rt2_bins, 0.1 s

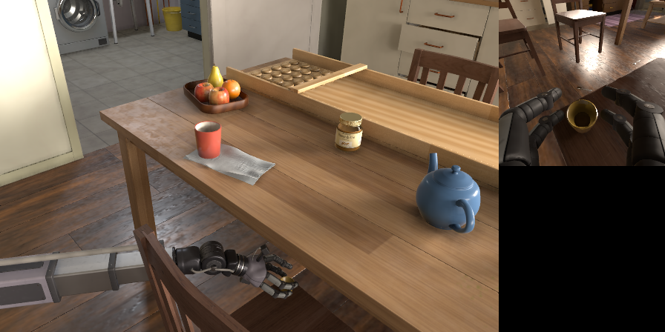R 1003 70 477, 88 5 -47, 6 -100 0, 54, tips 18 -35 146, 18 35 146, -18 35 147, -18 -34 147. Camera 805 -833 1423, 8 85 -52, 100 -9 0

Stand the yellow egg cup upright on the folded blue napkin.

0 128 128 128 128 128 128 161 128 131 128 128 125 128 128 125 128 128 132 128
